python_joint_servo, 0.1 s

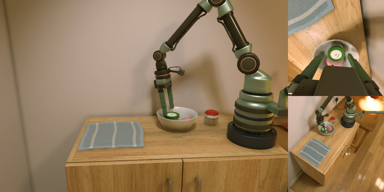R joints 27 24 116 52 2, 300 -151 81, -17 9 -98, -48 -88 1, 80. Camera 473 793 409, -7 -96 -27, -100 7 0
arm.servo_j([0.466, 0.412, 2.017, 0.908, 0.034])
arm.gripper.move(0.080)

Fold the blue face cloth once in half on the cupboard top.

arm.servo_j([0.446, 0.440, 1.862, 0.974, 0.129])
